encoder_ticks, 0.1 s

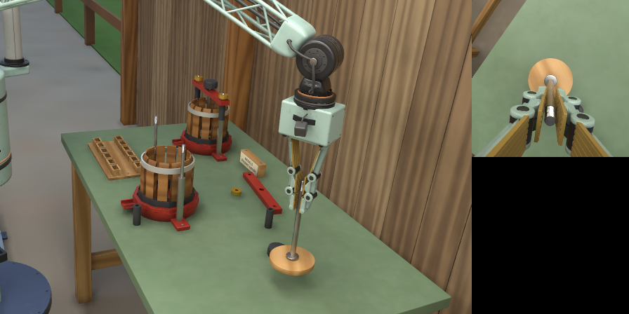R joints -17 66 49 0 64 100, 1048 309 238, 2 0 -100, -99 -13 -2, 13. Torso joints 239. Base. Camera 1622 -680 832, -56 72 -40, 76 65 9
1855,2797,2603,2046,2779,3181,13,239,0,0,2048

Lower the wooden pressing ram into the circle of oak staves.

1842,2753,2681,2047,2755,3194,0,239,0,0,2048
